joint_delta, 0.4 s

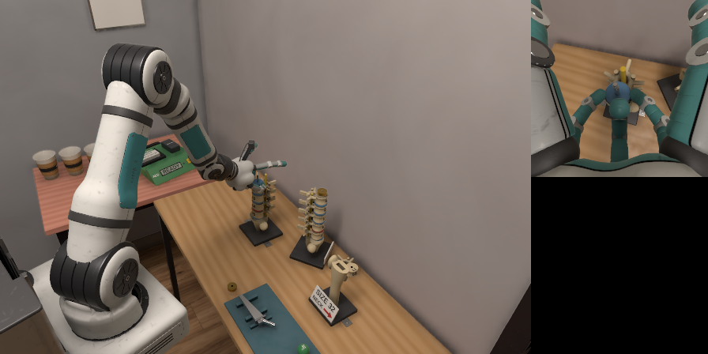R joints -26 31 119 -137 27 -57, 666 206 238, 79 4 -61, -49 -55 -68, 90, tips 0 -115 132, 103 -33 136, 13 19 147, 12 -17 93, -28 -8 149. Torso joints 733. Base. Camera -75 -541 963, 60 57 -56, 70 -72 1

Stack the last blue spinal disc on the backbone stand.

R500500500501499499502t500500500i499500501m502503499r500500500l497499499 B500500500
